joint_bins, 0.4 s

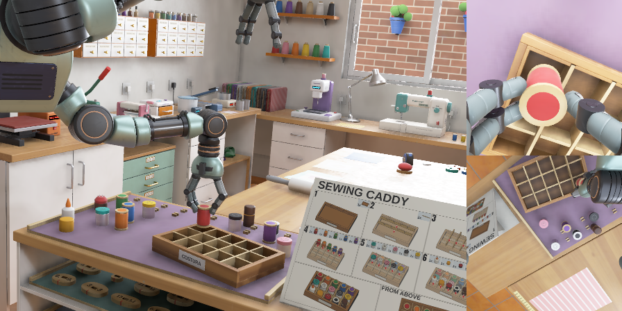R joints 108 -22 7 7 -113 -66, 624 3 1414, 0 0 -100, 0 100 0, 126, tips 0 -75 146, 12 74 147, -12 74 147. L joints 34 -10 62 -9 -96 132, 588 148 952, -1 0 -100, 61 -79 0, 30, tips 0 24 145, 12 -23 146, -12 -22 146. Torso joints 882. Base. Camera -165 -1189 1436, 52 83 -21, 86 -51 7

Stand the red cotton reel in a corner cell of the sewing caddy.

128 128 128 128 128 128 255 128 128 128 128 128 128 128 128 128 128 130 113 130 142 131 30 128 128 128 128 128 128 128 128 128 128 128 128 128
